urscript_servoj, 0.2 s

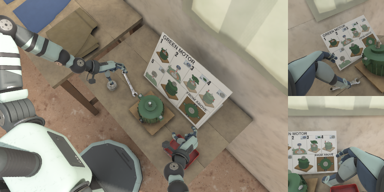R joints 135 59 14 129 -5 30 -12, 498 -204 233, 31 68 -67, 91 -42 0, 48, tips 12 -2 103, 12 81 104, 6 36 62, -8 34 55. L joints 133 52 6 128 -14 22 -43, 464 194 189, 12 -48 -87, -99 3 -15, 72, tips 13 4 105, 20 -82 105, 5 -80 105, -8 -34 55. Torso joints 767. Base. Camera 317 -271 1136, 17 30 -94, 75 -66 -8
servoj([2.3590, 1.0355, 0.2359, 2.2597, -0.0908, 0.5311, -0.2092]) # right
rq_move(104) # right
set_thumb([0.012, -0.002, 0.103]) # right
set_index([0.012, 0.081, 0.104]) # right
set_middle([0.006, 0.036, 0.062]) # right
set_ring([-0.008, 0.034, 0.055]) # right
servoj([2.3258, 0.9133, 0.1060, 2.2397, -0.2393, 0.3889, -0.7483]) # left
rq_move(26) # left
set_thumb([0.013, 0.004, 0.105]) # left
set_index([0.020, -0.082, 0.105]) # left
set_middle([0.005, -0.080, 0.105]) # left
set_ring([-0.008, -0.034, 0.055]) # left
set_torso([0.767])
set_base([0.000, 0.000, 0.0000])

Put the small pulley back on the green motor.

servoj([2.3589, 1.0334, 0.2374, 2.2576, -0.0892, 0.5300, -0.2057]) # right
set_thumb([0.012, -0.002, 0.104]) # right
set_middle([0.006, 0.036, 0.061]) # right
servoj([2.5183, 1.1055, -0.1228, 2.3416, -0.2400, 0.4728, -0.7517]) # left
rq_move(47) # left
set_thumb([0.013, 0.000, 0.105]) # left
set_index([0.020, -0.077, 0.105]) # left
set_middle([0.005, -0.077, 0.105]) # left
set_base([0.000, 0.000, -0.0004])
